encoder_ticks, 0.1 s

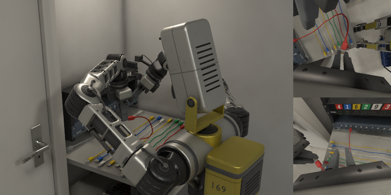R joints 89 51 -51 118 82 -91 36, 456 -155 239, 56 31 -76, 49 -87 0, 20. L joints 122 6 -97 77 127 -90 -46, 406 -50 210, -6 -11 -99, -90 43 0, 10. Torso joints 325. Base. Camera -525 983 832, 58 -73 -37, -78 -63 0
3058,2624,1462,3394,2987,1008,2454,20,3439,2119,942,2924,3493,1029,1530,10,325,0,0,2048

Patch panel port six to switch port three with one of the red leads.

3031,2680,1522,3410,3118,1034,2300,20,3425,2026,946,2817,3490,1024,1495,0,324,0,0,2048
